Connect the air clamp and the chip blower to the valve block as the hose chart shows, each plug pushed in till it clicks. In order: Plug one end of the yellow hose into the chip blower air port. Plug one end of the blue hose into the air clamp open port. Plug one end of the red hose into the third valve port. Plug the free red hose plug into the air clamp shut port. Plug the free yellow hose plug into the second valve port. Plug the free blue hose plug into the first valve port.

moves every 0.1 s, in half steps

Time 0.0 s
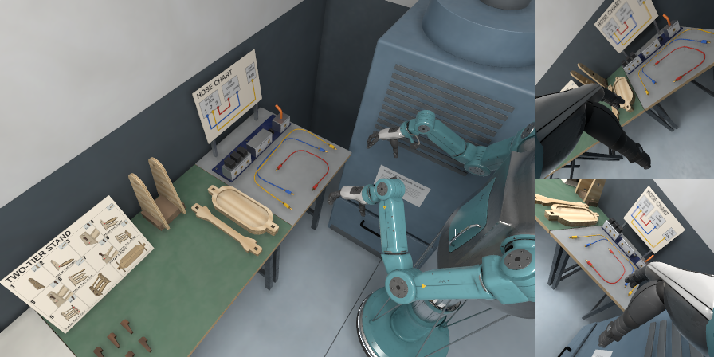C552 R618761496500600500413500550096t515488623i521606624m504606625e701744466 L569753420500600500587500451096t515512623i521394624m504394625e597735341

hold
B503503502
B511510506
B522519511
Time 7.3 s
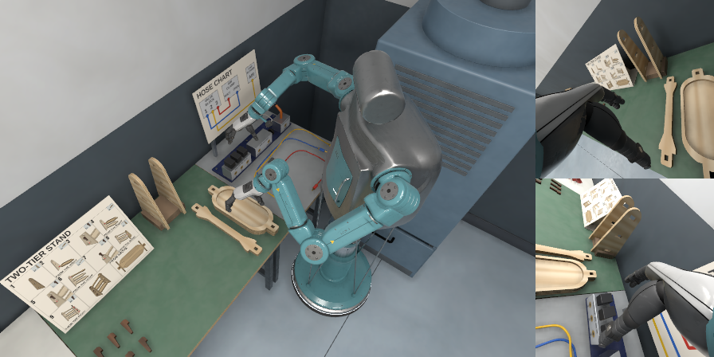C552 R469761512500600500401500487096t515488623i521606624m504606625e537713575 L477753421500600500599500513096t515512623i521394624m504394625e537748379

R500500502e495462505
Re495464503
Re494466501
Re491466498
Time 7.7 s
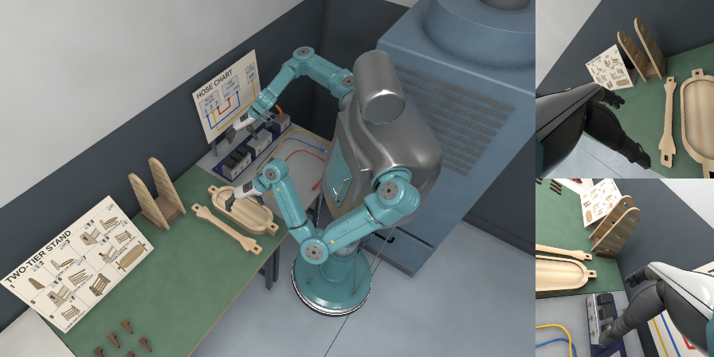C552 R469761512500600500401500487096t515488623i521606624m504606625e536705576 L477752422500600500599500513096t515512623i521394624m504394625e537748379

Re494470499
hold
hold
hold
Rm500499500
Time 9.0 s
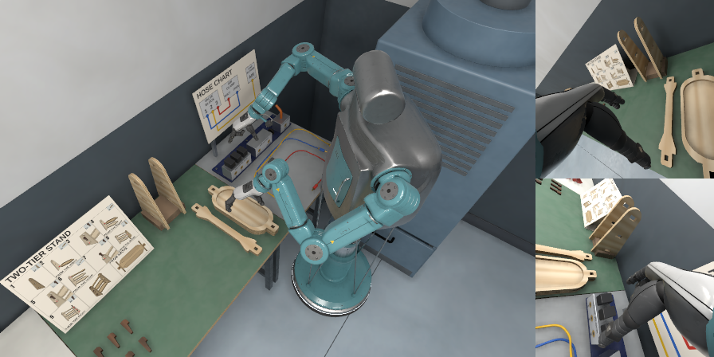C552 R469761512500600500401500487072t515488623i516605624m506543577e535702576 L477753421500600500599500513096t515512623i521394624m504394625e537748379

R504502501500498500500t500505501i500495501
R511502502500492500500t500510501i500490501
R520506506500482500500t500512501i500489501
R531512512500472500500t500511499i499487495
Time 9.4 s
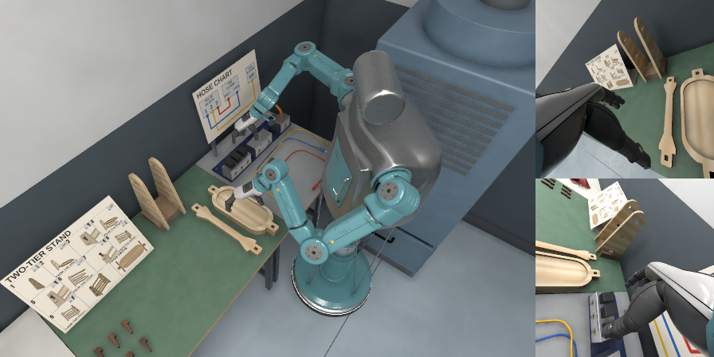C552 R472762513500600500402500478055t515499624i516594625m506544574e537702577 L477753421500600500599500513096t515512623i521394624m504394625e537748379

R545518517500460500500t500511494i500487488
R553522519502450500500t500512486i501487483
R560524522502444500500t500511484i501489487
R562524523500442500500t501509488i501490494
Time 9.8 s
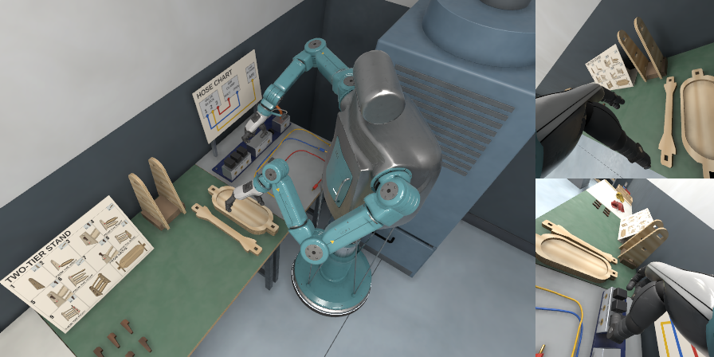C552 R484767517500600501417500445031t516514610i516576608m506544574e549701582 L477753421500600500599500513096t515512623i521394624m504394625e537748379

R560524524500442500500t501511494i501490499
R560526524500442502500t501510498i500495500
R560526524500440502500t500505499i500495500
R561524526500440502500i500497500
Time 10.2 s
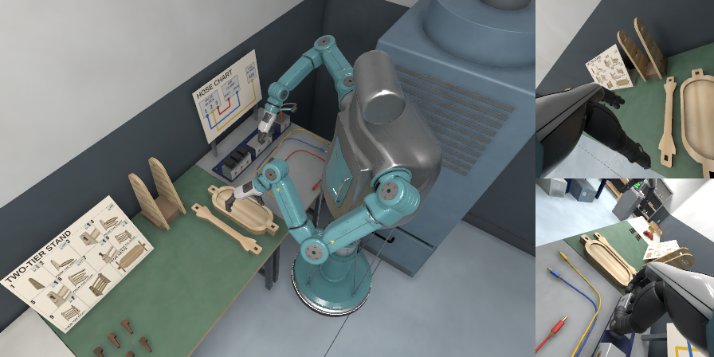C552 R496772522498600501446499416017t517524606i517568608m506544574e560699585 L477753421500600500599500513096t515512623i521394624m504394625e537748379

R560524524502440500500
R562526523502440500500t500502500
R562526523500440500500t501504500
R561524526500442502500t501500500i500498500
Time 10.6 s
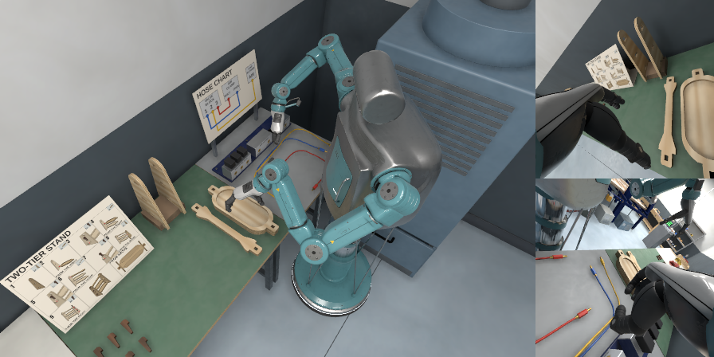C552 R509777527497600500486500401014t517526606i517567608m506544574e564698586 L477753421500600500599500513096t515512623i521394624m504394625e537748379

R560524524500440502500t501503499i501495498m500500499
R560526524500440502500t500499500i500499500m500500501
R562526523500440500500t500504499i500497499m500500499
R560524524500442500500t500501501i500502501m500500501
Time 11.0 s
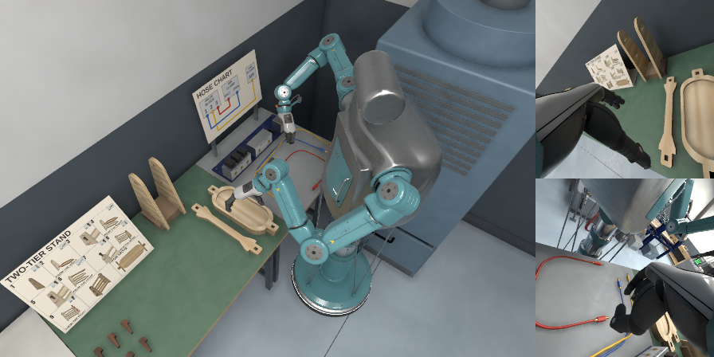C552 R522782532495600498528500404011t517527606i518564607m506544574e566698586 L477753421500600500599500513096t515512623i521394624m504394625e537748379

R560524524500442500500e504508499 Le500500502
R561526526500442500500
R560524524498442502500
R562526523498442500500
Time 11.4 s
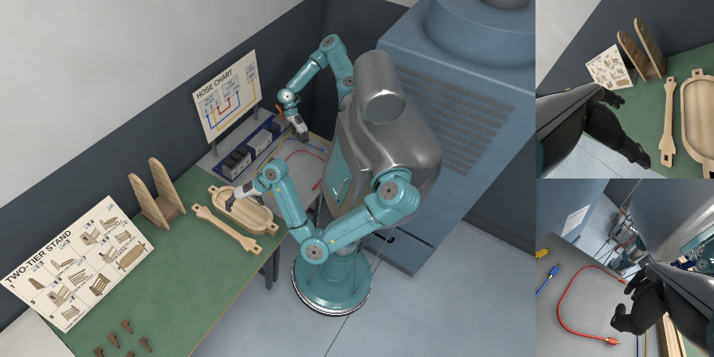C552 R535787537495600496564500424012t517528607i518566608m506544574e567699587 L477753421500600500599500513096t515512623i521394624m504394625e537748379

R560524524500440500500
R560524524500440500500
R560524524500442500500
R560524524498442500500
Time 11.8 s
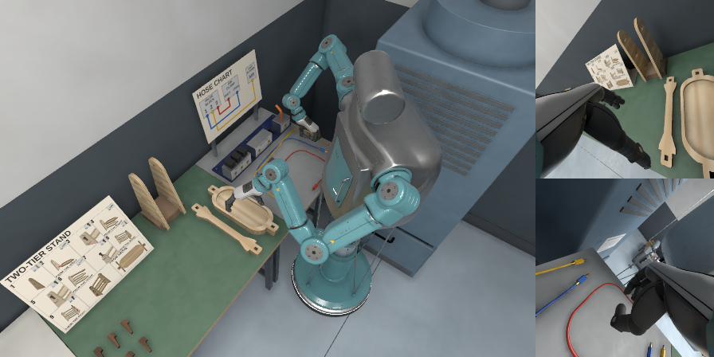C552 R547792542497600493590500457012t517528607i518566608m506544574e566699586 L477753421500600500599500513096t515512623i521394624m504394625e537748379

R560524524498442500500
R560524524498442500500
R560524524500442500500
R560524524500442500500
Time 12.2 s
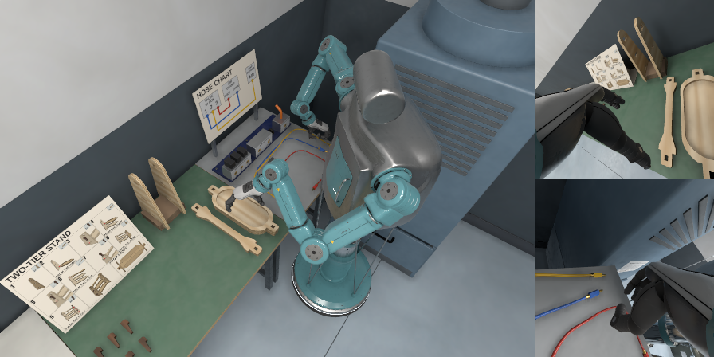C552 R560798547500600492600500498012t517528607i518566608m506544574e566700586 L477753421500600500599500513096t515512623i521394624m504394625e537748379

R560524524500442500500
R560524524498442500500
R560524524498444498500
R560524524500444498500
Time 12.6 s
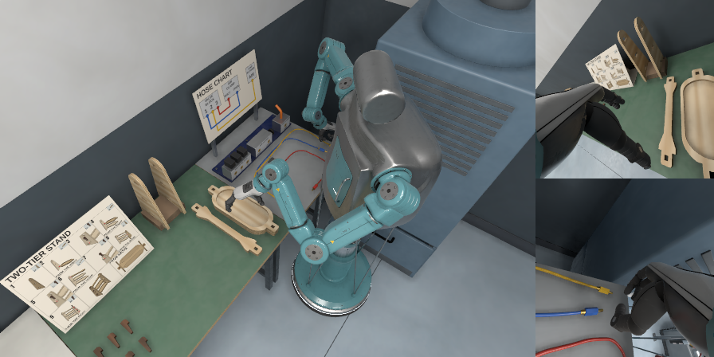C552 R573803552504599491592500539012t517528607i518566608m506544574e565701586 L477753421500600500599500513096t515512623i521394624m504394625e537748379

R556522523500446500500
R549520518500452500500
R540516514500462500500
R527510511500474500500
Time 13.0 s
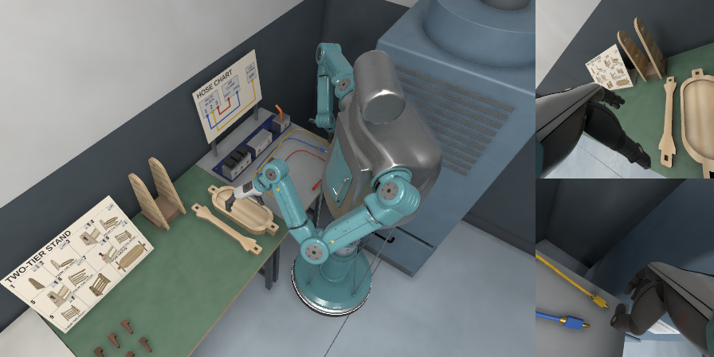C552 R583807556507599492575500566012t517528607i518566608m506544574e562705586 L477753421500600500599500513096t515512623i521394624m504394625e537748379

R516504507500484500500
R507502503
hold
hold
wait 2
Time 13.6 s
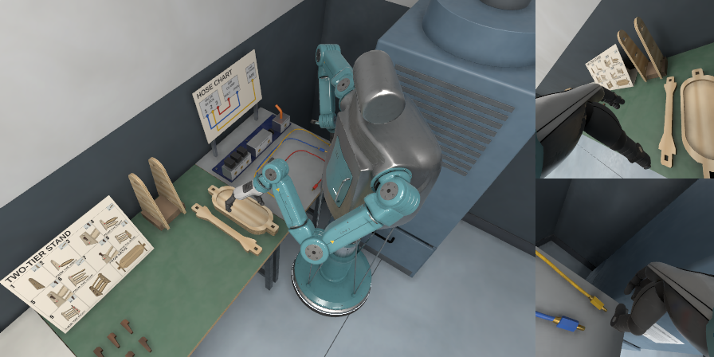C552 R584807556507599493572500569012t517528607i518566608m506544574e562706585 L477753421500600500599500513096t515512623i521394624m504394625e537748379

R495510503
R490522508500498500500
R485538516
R482550520500496500500
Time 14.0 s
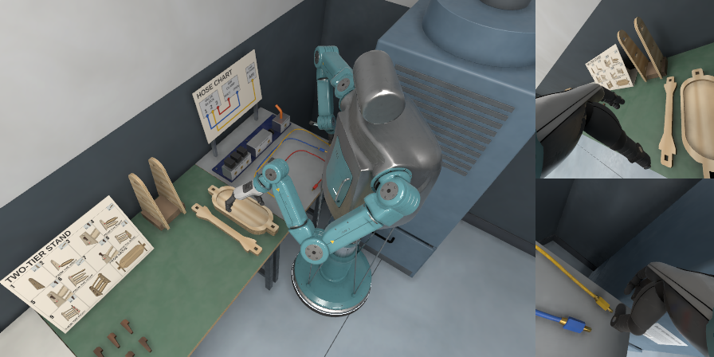C552 R582811558507599493571500570012t517528607i518566608m506544574e560708585 L477753421500600500599500513096t515512623i521394624m504394625e537748379

R481556518
R485554514498496500500
R491544506
R498534502
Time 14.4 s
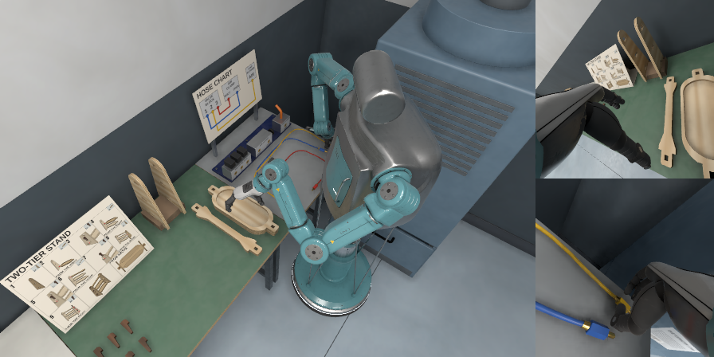C552 R579822561508599492570501572012t517528607i518566608m506544574e554715582 L477753421500600500599500513096t515512623i521394624m504394625e537748379

R500520500
R500510500
R500504500
Ri499501500
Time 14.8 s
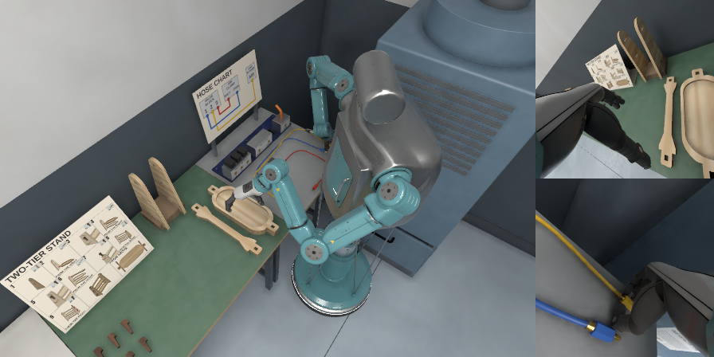C552 R579825561507599492570500572012t517528607i518565607m506544574e553717581 L477753421500600500599500513096t515512623i521394624m504394625e537748379

Rt500503500i500498501
Rt500505500i500496501
hold
R498504500500500500500i500495501
Rt500502499i500495500
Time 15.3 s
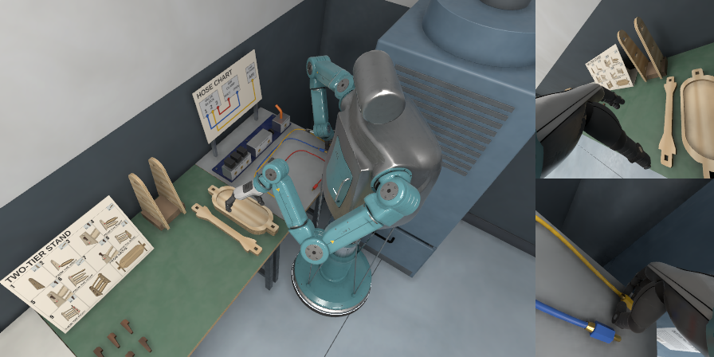C552 R579825561508599493570500572006t517532607i518562607m506544574e553717581 L477753421500600500599500513096t515512623i521394624m504394625e537748379

R498504498
Rt501501498i501497499m500500499
Rt501510494i502490494m500500497
Rt502518490i503483490
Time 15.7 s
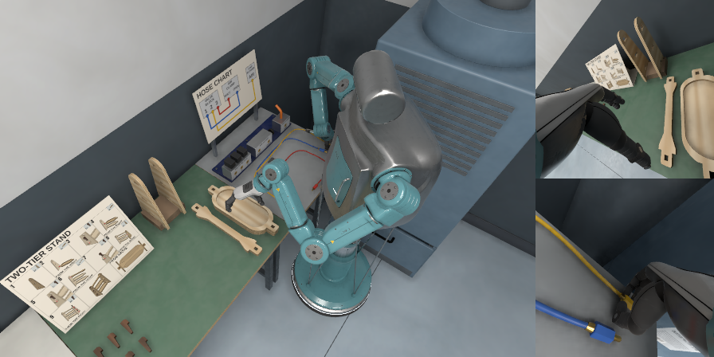C552 R579825561508599493570500572003t518533605i519559607m506544573e553718581 L477753421500600500599500513096t515512623i521394624m504394625e537748379

Rt502519489i503483489m500500497
Rt503520490i504482490m500500497
Rm500500497
Ri503481489m500500497
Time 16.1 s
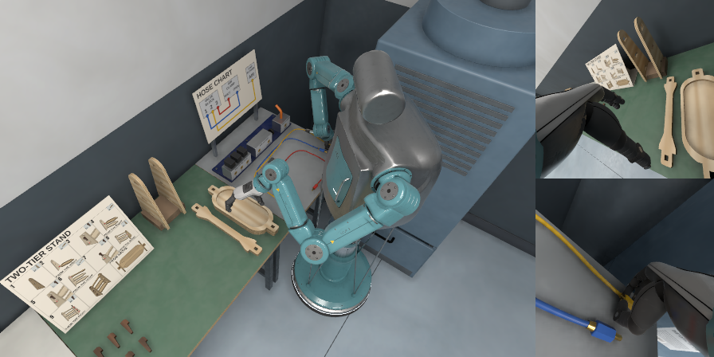C552 R579825561508599493570500572001t518535605i518558607m506544569e553718581 L477753421500600500599500513096t515512623i521394624m504394625e537748379

Rt503519489m500500497
hold
Rm500500497
R500500500
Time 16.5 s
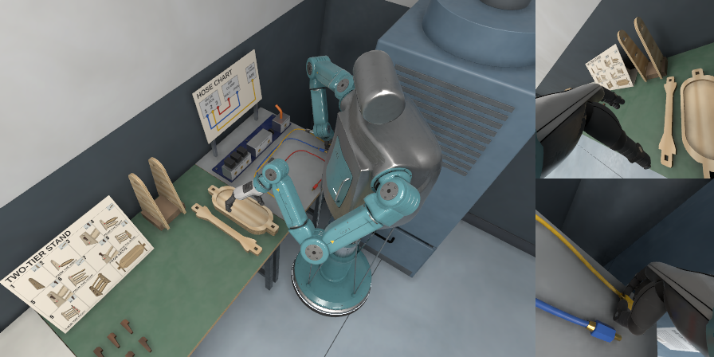C552 R579825561508599492570500572001t518535605i519558607m506544566e553718581 L477753421500600500599500513096t515512623i521394624m504394625e537748379

R500494500
R500484500m500501498
R498472500
R494464501498504500500
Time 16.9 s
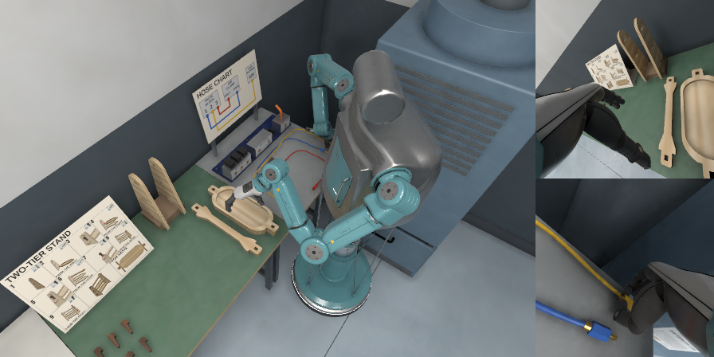C552 R579822561508599492570500572002t518535606i519558607m506545563e554715582 L477753421500600500599500513096t515512623i521394624m504394625e537748379

R491460506497512503500
R482462510495522505500
R470468515494534510500
R463472518492544512500
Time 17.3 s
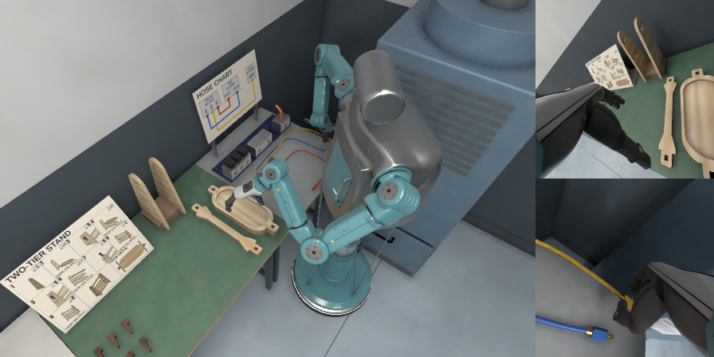C552 R575814563502599488580505560002t518535606i519558607m506545563e562705586 L477753421500600500599500513096t515512623i521394624m504394625e537748379

R458476523491550516500
R456480524492552518500
R456480522494552518500
R453480520496554517500
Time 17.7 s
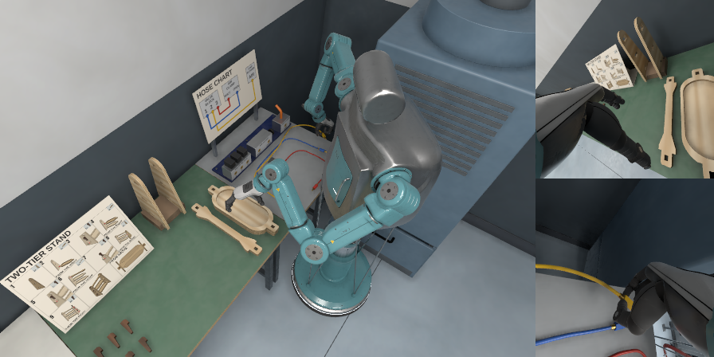C552 R566810567486598485595518527002t518535606i519558607m506545563e572695587 L477753421500600500599500513096t515512623i521394624m504394625e537748379

R454480522496554519500
R455480520498554521500
R455480520500552520500
R455482520504552518500
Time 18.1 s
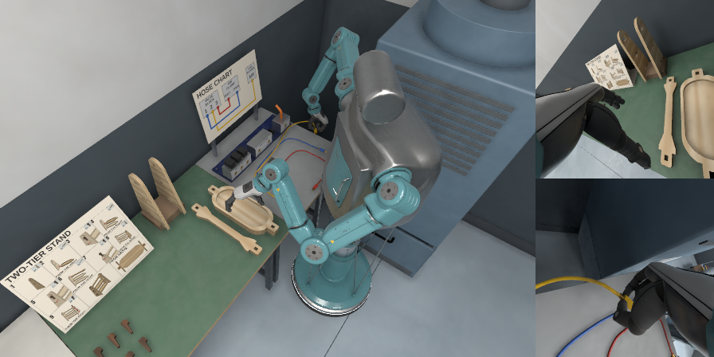C552 R555805572467594493594532490002t518535606i519558607m506545563e579690587 L477753421500600500599500513096t515512623i521394624m504394625e537748379

R455482518504554518500
R454482514506554517500
R458484513507554513500
R465490508504554509500e512504499
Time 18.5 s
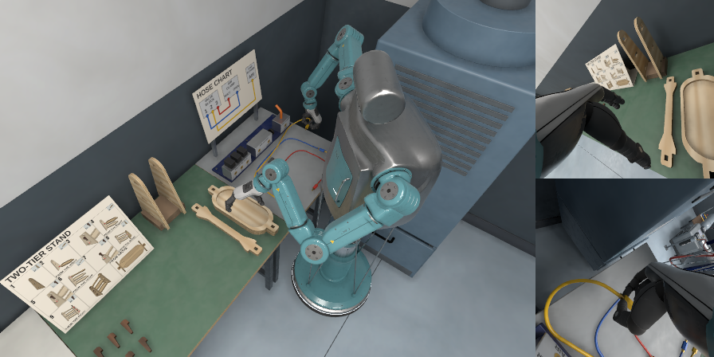C552 R546801576458590511579543457002t518535606i519558607m506545563e582688586 L477753421500600500599500513096t515512623i521394624m504394625e537748379

R472496502503554503500
R477502497500554500500
R480506494495556497500
R484506491493556495500
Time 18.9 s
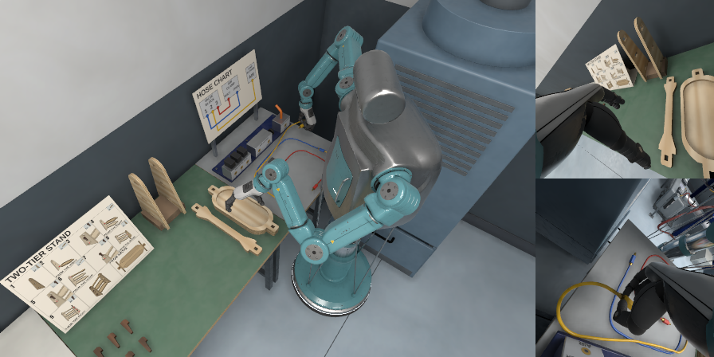C552 R541801576465590527556543429002t518535606i519558607m506545563e581690586 L477753421500600500599500513096t515512623i521394624m504394625e537748379

R486506491493556495500
R486508491493556495500
R486508493493556497500
R484508493491556498500i504481486
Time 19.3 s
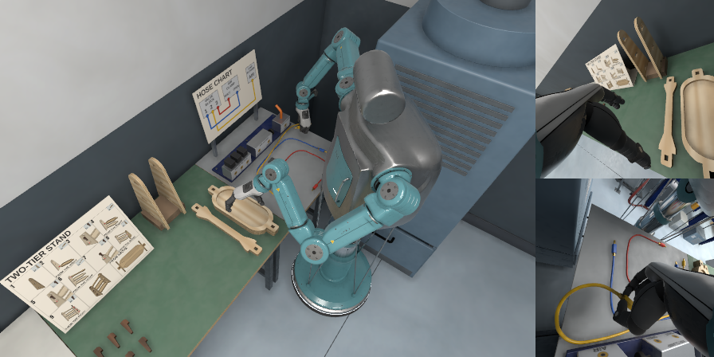C552 R538803574480592534524538411002t518535606i519558607m506545563e579692587 L477753421500600500599500513096t515512623i521394624m504394625e537748379

R484506493492556500500
R484506493492556500500
R486508493492554500500e500510500
R485508495492554502500
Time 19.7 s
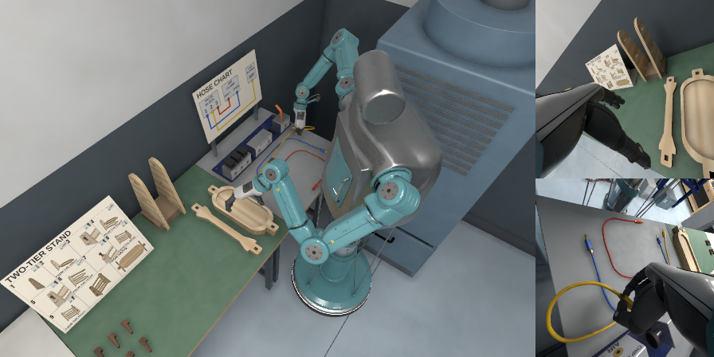C552 R535805573495594533487532406002t518534606i519558607m506545563e578693587 L477753421500600500599500513096t515512623i521394624m504394625e537748379

R484508499496556501500
R483508506498552500500
R481508506500546500500
R485506507500536500500
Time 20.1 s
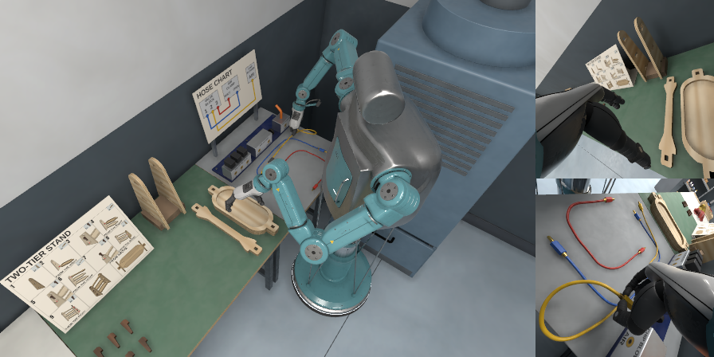C552 R532806573506595531453530417002t518534606i519558607m506545563e576693587 L477752421500600500599500513096t515512623i521394624m504394625e537749379

R489504505502524500500
R493502504502514500500
R498502500
hold
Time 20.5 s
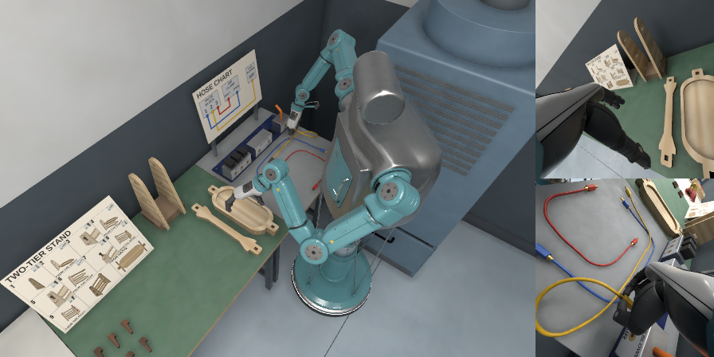C552 R531807574510595531443531424002t518534606i519558607m506545563e574693587 L477753421500600500599500513096t515512623i521394624m504394625e537749379

hold
hold
hold
R500506508
R501514516500502498500
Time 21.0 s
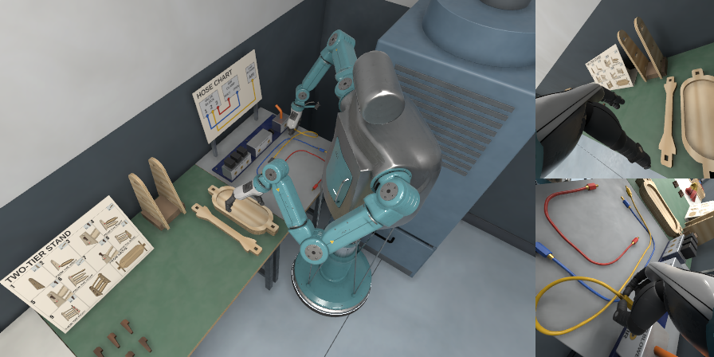C552 R531808575511595531443531424002t518534606i519558607m506545563e574694587 L477753421500600500599500513096t515512623i521394624m504394625e537749379

R502528528497502497500
R502536536497502495500
R498534539497500497500
R497526531497500497500
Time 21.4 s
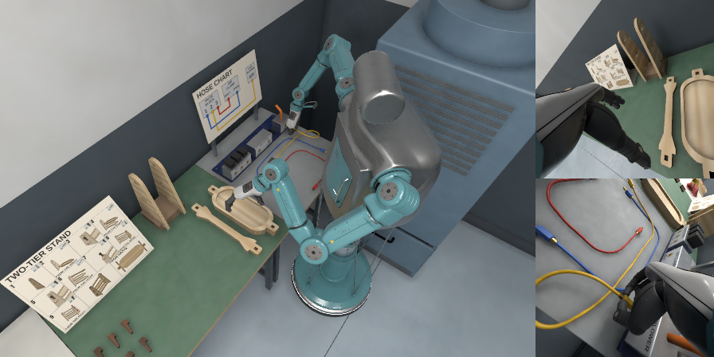C552 R531815582514595528443531423002t518534606i519558607m506545563e571698587 L477753422500600500599500513096t515512623i521394624m504394625e537749379

R496514519
R496506509
R497502503
R498500502
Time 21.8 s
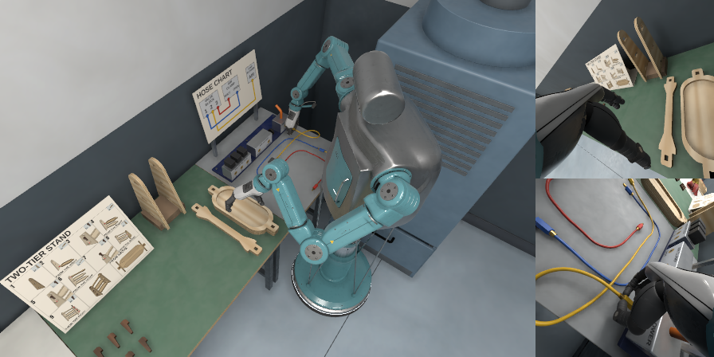C552 R530816584514595528444531423002t518534606i519558607m506545563e569700587 L477753421500600500599500513096t515512623i521394624m504394625e537749379

hold
hold
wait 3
R495500503
R491500506
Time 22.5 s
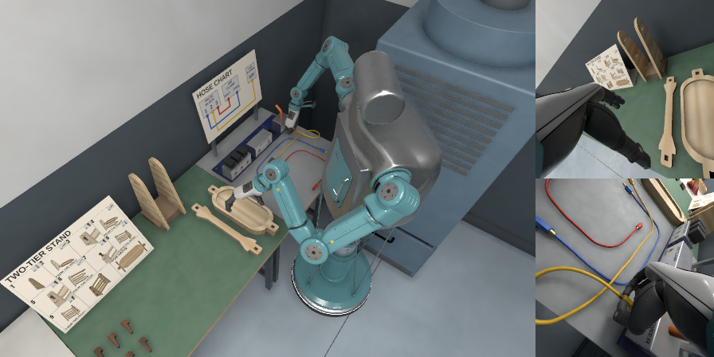C552 R530816584514595528444531423002t518534606i519558607m506545563e568700587 L477753421500600500599500513096t515512623i521394624m504394625e537749379

R487500507
R488500509
R490500508
R493500506
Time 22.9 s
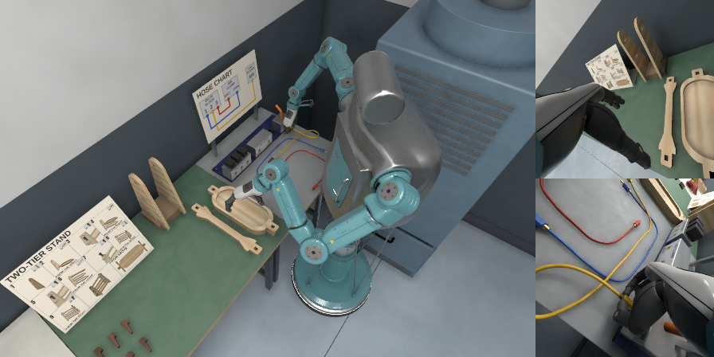C552 R527816586514595528444531423002t518534606i519558607m506545563e567701586 L477753421500600500599500513096t515512623i521394624m504394625e537749379

R493500504
R493500506
R495500505
R495500505
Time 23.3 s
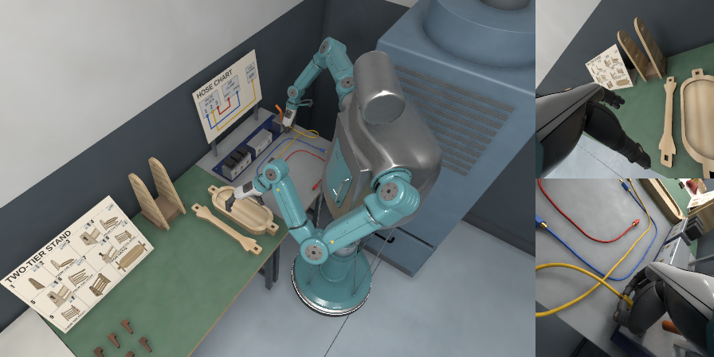C552 R526816587514595528444531423002t518534606i519558607m506545563e566701586 L477753421500600500599500513096t515512623i521394624m504394625e537749379

hold
hold
hold
R493500506
R490500508
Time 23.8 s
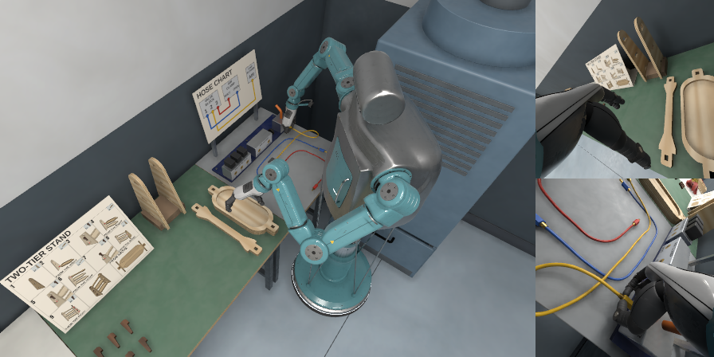C552 R526816587515595528444531423002t518534606i519558607m506545563e566702586 L477753421500600500599500513096t515512623i521394624m504394625e537749379

R486500511
R485498514
R486500513
R483498514
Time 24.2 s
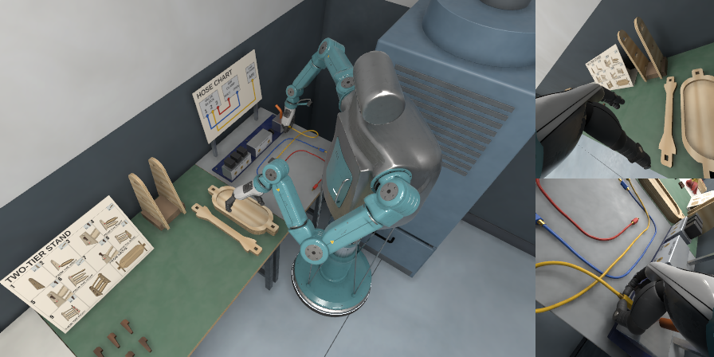C552 R525816588515595527444531423002t519534606i519558607m506545563e564702586 L477753421500600500599500513096t515512623i521394624m504394625e537749379

R481498516
R481498516
R481500516
R481498518
